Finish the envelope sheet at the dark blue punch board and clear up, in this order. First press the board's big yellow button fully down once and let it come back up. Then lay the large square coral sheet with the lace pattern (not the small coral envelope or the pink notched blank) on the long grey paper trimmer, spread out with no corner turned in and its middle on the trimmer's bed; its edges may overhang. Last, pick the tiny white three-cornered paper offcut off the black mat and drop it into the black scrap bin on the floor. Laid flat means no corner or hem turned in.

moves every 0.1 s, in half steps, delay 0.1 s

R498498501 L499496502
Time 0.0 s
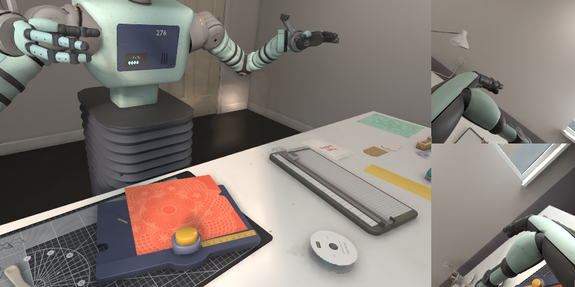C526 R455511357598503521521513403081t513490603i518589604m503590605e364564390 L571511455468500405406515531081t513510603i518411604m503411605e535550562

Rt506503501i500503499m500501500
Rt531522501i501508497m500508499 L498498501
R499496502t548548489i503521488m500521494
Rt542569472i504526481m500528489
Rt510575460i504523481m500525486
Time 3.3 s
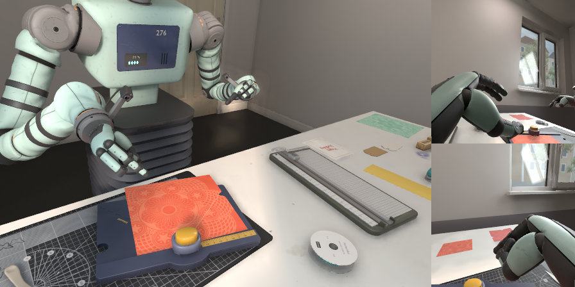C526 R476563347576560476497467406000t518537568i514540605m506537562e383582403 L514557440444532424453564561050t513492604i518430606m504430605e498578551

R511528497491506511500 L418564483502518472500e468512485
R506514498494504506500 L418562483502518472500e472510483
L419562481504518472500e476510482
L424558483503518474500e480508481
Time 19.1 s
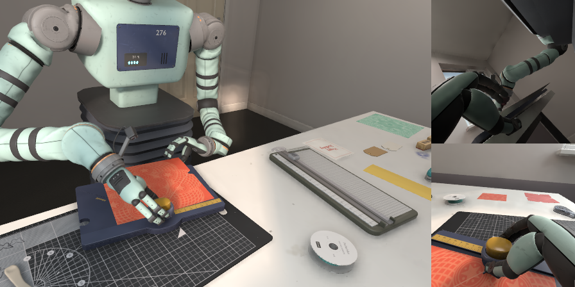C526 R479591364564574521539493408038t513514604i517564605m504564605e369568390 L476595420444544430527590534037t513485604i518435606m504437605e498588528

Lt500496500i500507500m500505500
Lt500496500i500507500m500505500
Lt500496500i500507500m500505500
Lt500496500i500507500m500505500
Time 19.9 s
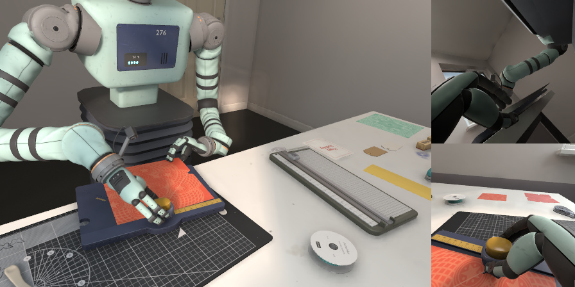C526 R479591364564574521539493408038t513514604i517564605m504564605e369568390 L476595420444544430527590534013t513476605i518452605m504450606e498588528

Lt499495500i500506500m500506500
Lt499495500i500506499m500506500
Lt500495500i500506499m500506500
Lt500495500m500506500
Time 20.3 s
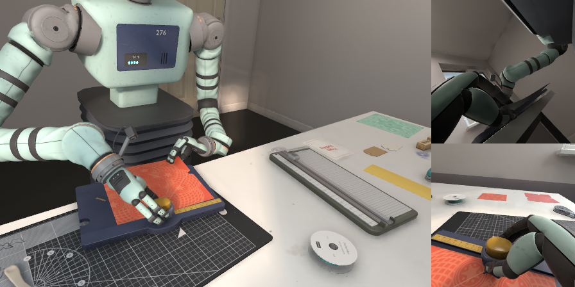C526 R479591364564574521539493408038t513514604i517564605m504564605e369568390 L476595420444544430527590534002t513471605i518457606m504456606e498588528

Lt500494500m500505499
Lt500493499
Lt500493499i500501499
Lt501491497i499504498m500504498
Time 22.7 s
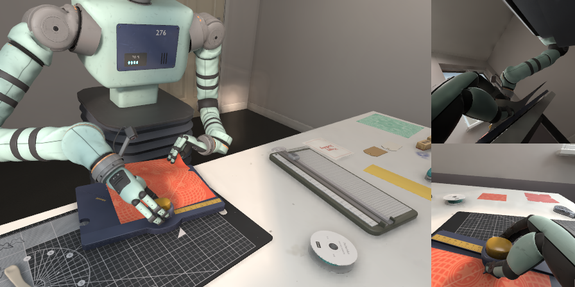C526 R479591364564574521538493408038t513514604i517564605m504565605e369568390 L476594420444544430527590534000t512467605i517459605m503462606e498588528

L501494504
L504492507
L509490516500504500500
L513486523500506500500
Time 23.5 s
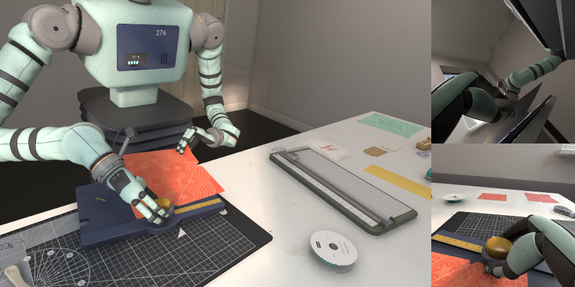C526 R479591364564574521538493408038t512514604i517564605m504565605e369568391 L485587426443544430528590533000t512467605i516458605m503462606e505586534

L567440501497484503500
L572436495497480503500
L575434494495478504500
L575434494495478504500
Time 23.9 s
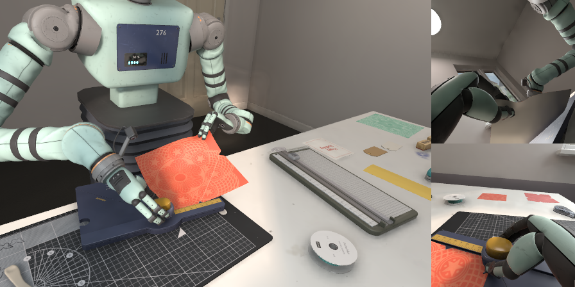C526 R479591364564574521538493408038t512514604i517564605m504565605e369568390 L501573425452541422521591535000t512467605i516458605m503462606e511584536

L569438494494480502500
L561446494494484502500
L545460497496488501500
L529472498498490501500
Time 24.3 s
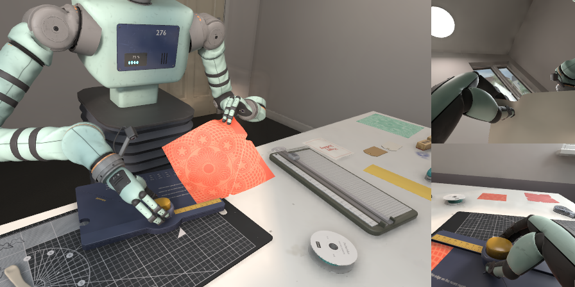C526 R479591364564574521538493408038t512514604i517564605m504565605e369568390 L514563424460538416517592534000t512467605i516458605m503462605e515583535

L515482500
L504492501
hold
hold
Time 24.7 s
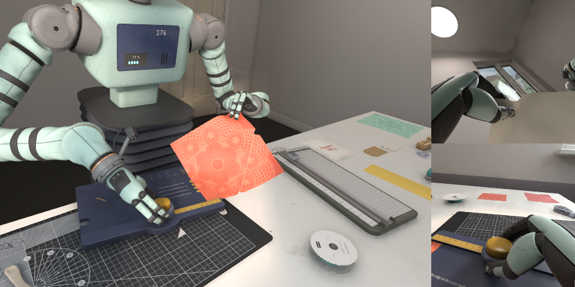C526 R479591364564574521538493408038t512514604i517564605m504565605e369568391 L517560424463538415515593534000t512467605i516458605m503462605e518582535

hold
hold
hold
L498498501
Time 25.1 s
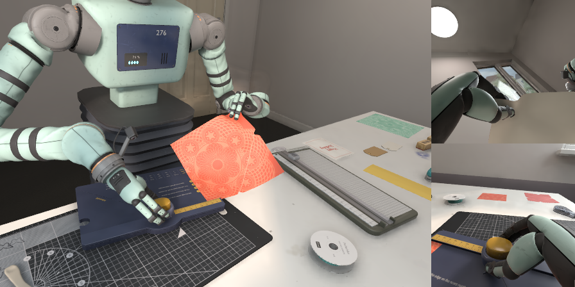C526 R479591364564574521538493408038t512514604i517564605m504565605e369568391 L517560424463538415515593534000t512467605i516458605m503462605e517582535

hold
L498498501
hold
hold
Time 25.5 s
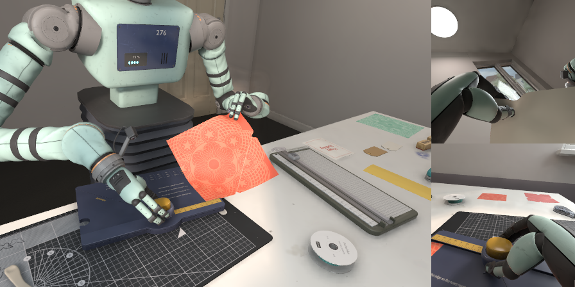C526 R479591364564574521538493408038t512514604i517564605m504565605e369568391 L516560423463538415515593534000t512467605i516458605m503462605e517582535

hold
hold
hold
hold
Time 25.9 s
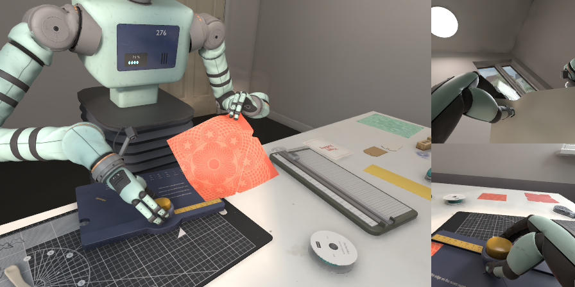C526 R479591364564574521538493408038t512514604i517564605m504565605e369568391 L516560423463538415515593534000t512467605i516458605m503462605e517582535

hold
hold
hold
hold
Rt500527493m500492499
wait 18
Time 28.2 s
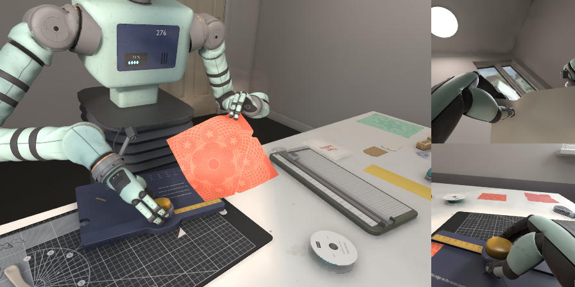C526 R479591364564574521538493408038t512514604i517564605m504565605e369568391 L516560424463538415515593534000t512467605i516458605m503463605e517582535

hold
L510492497500496500500
L525484492500490500500e518496497
L544472487500482500500
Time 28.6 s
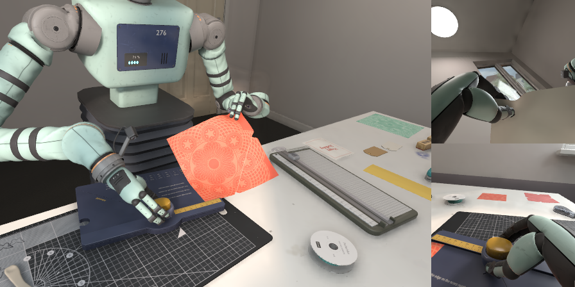C526 R479591364564574521538493408038t512514604i517564605m504565605e369568391 L517560423464538415515593535000t512467605i516458605m503463605e518582534

L561462481502476499500
L577454477502470499500
L584450473502466499500
L568458477500472500500
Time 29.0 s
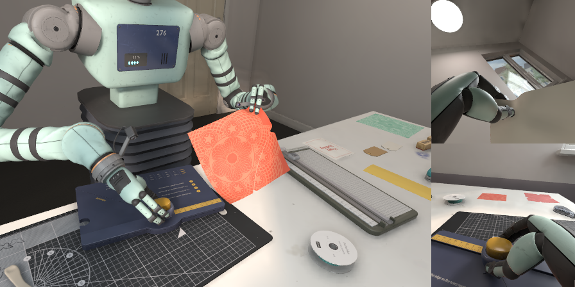C526 R479591364564574521538493408038t512514604i517564605m504565605e369568390 L533552418482539410508592539000t512467605i516458605m503463605e531577533

L550468485500478500500e566452505
L536474487500484500500e588420513
L532474488498486501500e620364516
L541474490500482500500e604364504
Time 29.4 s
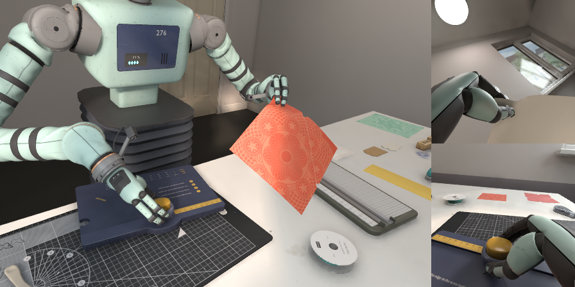C526 R479591364564574521538493408038t512514604i517564605m504565605e369568391 L544545414495539408502592539000t512467605i516458605m503463605e551558535

L565466487502474499500e571392487
L582458481502466499500
L585460491502464499500
R497498503500498500500 L581468505502462501500
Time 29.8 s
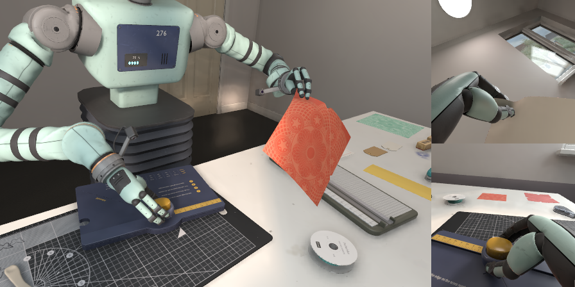C526 R479591364564574521538493408038t512514604i517564605m504565605e369569390 L560538410514540410494592540000t512467605i516458605m503463605e563537532

R492498509500496500500 L575478519502462501500
R488500514500492500500 L570486531502462501500
R485500519500490500500 L568490538502462501500
R484498522500490500500 L566492539503462503500
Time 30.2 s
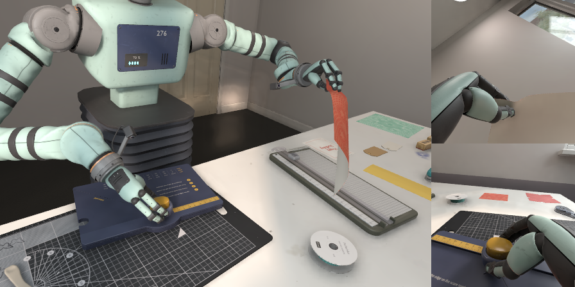C526 R477591366563574523542492409038t512514604i517564605m504565605e366567390 L578535415538543418482590538000t512467605i516458605m503463605e565528534

R484498517500492500500 L565492537503464503500
R489500512500494500500 L565492537502464501500
R494500508 L565494537502462501500
L558498533502464501500
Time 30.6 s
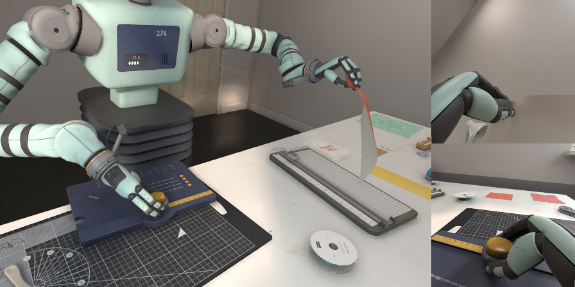C526 R475591369562574526546492412038t512514604i517564605m504565606e363565390 L594534424558545432470589534000t512467605i516458605m503463605e565523535

L540508523501470504500
L521520513500478506500
L495534497498486507500
L473548487496490507500
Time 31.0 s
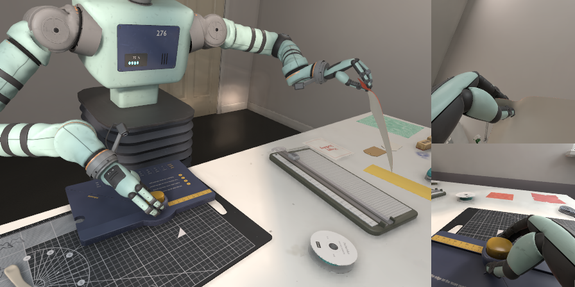C526 R475591369562574526546492412038t512514604i517564605m504565606e363565390 L602536428568548444462588529000t512467605i516458605m503463605e566526534

L458554479496496507500
L451556475496498507500e481586472
L448556474496500507500e475586472
L449556476496500507500
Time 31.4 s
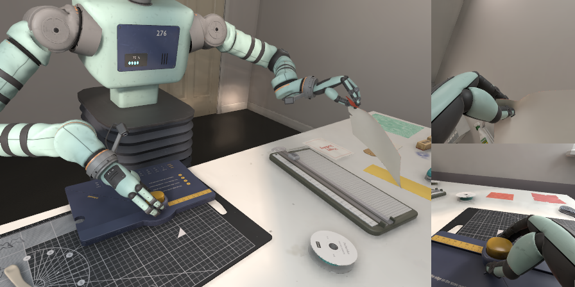C526 R475591369562574526547492412038t512514604i517564605m504565606e363565390 L594548424568550446456586524000t512467605i516458605m503463605e563541528

L449554476497502505500
Rt502527493i501481495 L451552475497502505500
L451552475498502507500
L453550477498500507500
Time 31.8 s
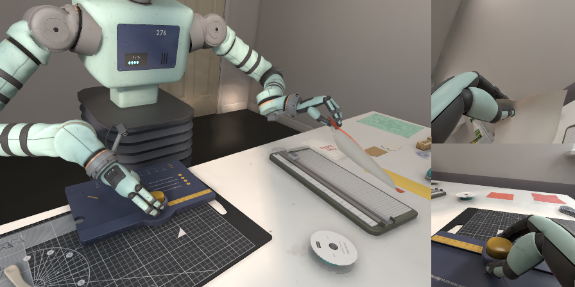C526 R475591369562574526547492412038t512514604i518564605m504565606e363565390 L582563418565552444451584522000t513467605i516458605m503463605e556558520

L456548478500500506500
L456544480500500508500
L459542481501500510500
L461540482502500512500
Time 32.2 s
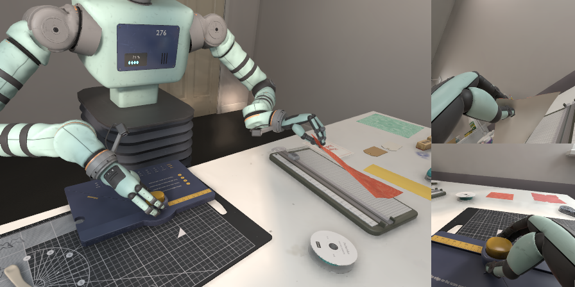C526 R475591369562574526547493412038t512514604i519564605m504565606e363565390 L573572413562555444447582522000t513467605i516458605m503463605e551566516

L466534483501500510500
L471528486500500508500
L481518491502500508500
L488510495502500506500
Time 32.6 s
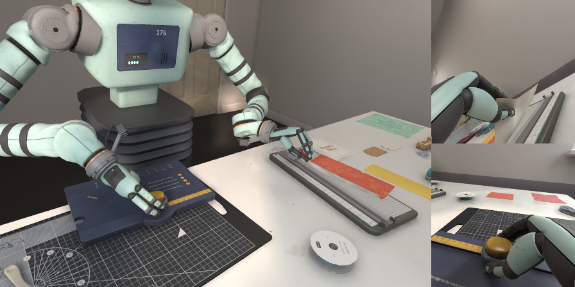C526 R475591369562574526547493412038t512514604i519564605m504565606e363565390 L565582409558560445440577522000t513467605i516458605m503463605e545572511

L493504498
Rt503527493m499491498
hold
hold
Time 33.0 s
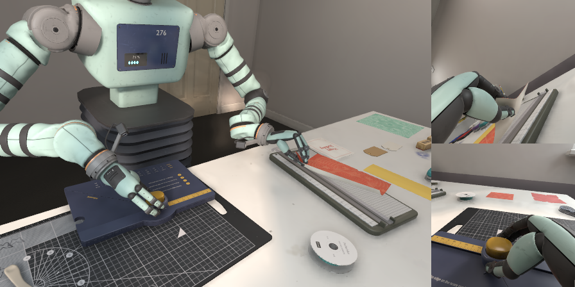C526 R475591369562574526547493412038t512514604i519564605m504565606e363565390 L564583409557562446439576523000t512467605i516458605m503463605e545573510

hold
hold
L501496502
hold
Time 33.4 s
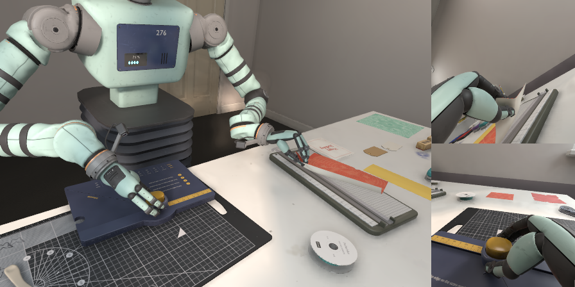C526 R475591369562574526547492412038t513514604i519564605m504565605e363565390 L564583409557562446439576523000t513467605i516458605m503463605e545573510

hold
hold
hold
hold
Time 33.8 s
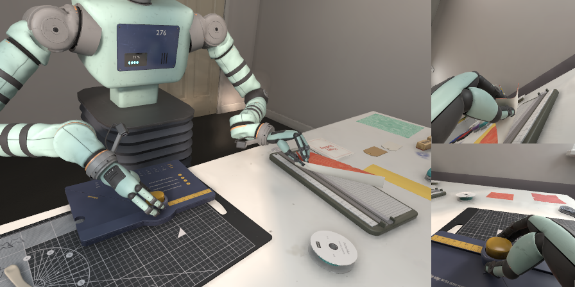C526 R475591369562574526547492412038t513514604i519564605m504565605e363565390 L564583409557562446439576523000t513467605i516458605m503463605e545573510

hold
hold
hold
hold
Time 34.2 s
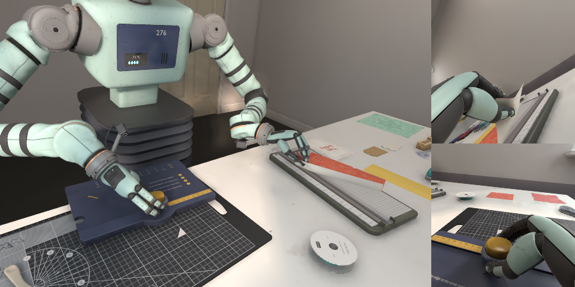C526 R475591369562574526547492412038t513514604i519564605m504565605e363565390 L564583409557562446439576523000t513467605i516458605m503463605e545573510

hold
hold
hold
hold
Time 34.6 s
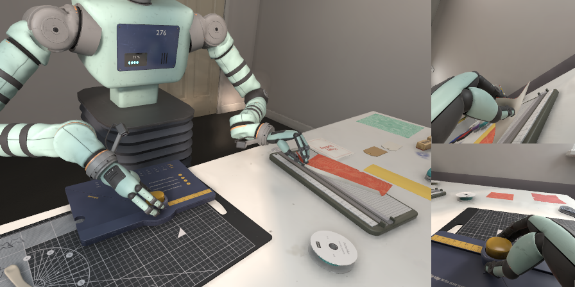C526 R475591369562574526547492412038t513514604i519564605m504565605e363565390 L564583409557562446439576523000t513467605i516458605m503463605e545573510

Lt501486495
hold
hold
Rt503527492i498482495
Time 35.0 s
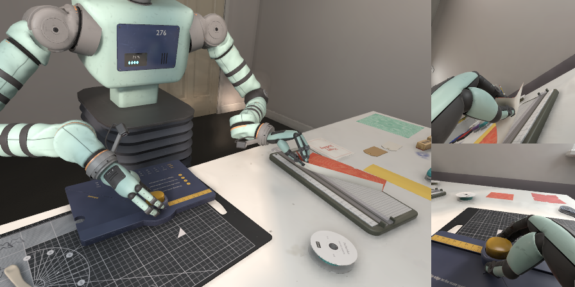C526 R475591369562574526547492412038t513514604i519564605m504565605e363565390 L564583409557562446439576523000t513467605i516458605m503463605e545573510

hold
hold
hold
hold
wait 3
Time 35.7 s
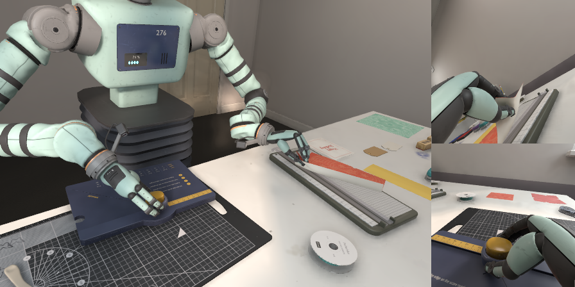C526 R475591369562574526547492412038t513513604i517564605m503564605e363565390 L564583409557562446439576523000t513466605i516457605m503463605e545573510

hold
hold
hold
hold
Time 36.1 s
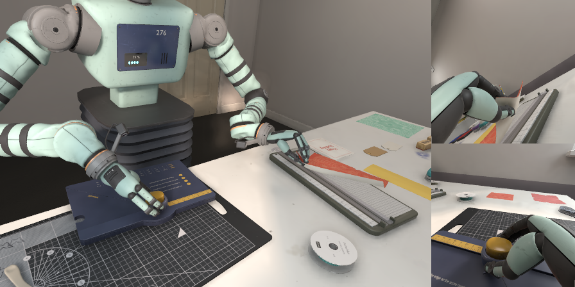C526 R475591369562574526547492412038t513513604i517564605m503564605e363565391 L564583409557562446439576523000t513466605i516457606m503463605e545573510

hold
hold
hold
hold
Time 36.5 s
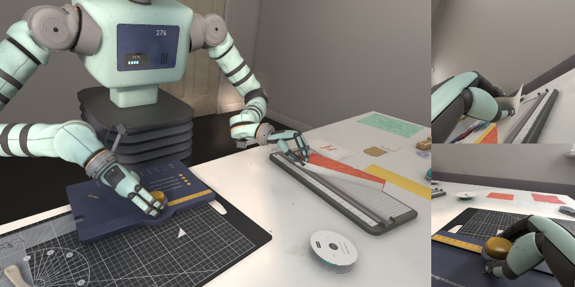C526 R475591369562574526547492412038t513513604i517564605m503564605e363565391 L564583409557562446439576523000t513466605i516457606m503463605e545573510

hold
hold
hold
hold
